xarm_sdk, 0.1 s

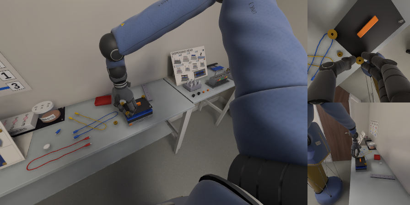R 608 -72 120, 0 0 -100, -67 -75 0, 13, tips 0 -18 177, 15 16 178, -15 17 179. Base. Camera 134 -38 592, 69 -29 -66, -39 -92 0
arm.set_servo_cartesian([608.5, -71.5, 120.3, -179.9, -0.2, -41.8])
arm.set_gripper_position(71)
arm.move_thumb(0.0, -18.4, 176.7)
arm.move_index(15.2, 16.2, 177.7)
arm.move_middle(-15.2, 17.3, 178.5)
base.move(0.0, 0.0, 0.0)

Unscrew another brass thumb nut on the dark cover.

arm.set_servo_cartesian([607.1, -70.3, 121.1, -179.9, -0.2, -18.3])
arm.set_gripper_position(1)
arm.move_thumb(0.0, -7.4, 172.5)
arm.move_index(15.2, 8.4, 175.1)
arm.move_middle(-15.2, 8.2, 175.5)
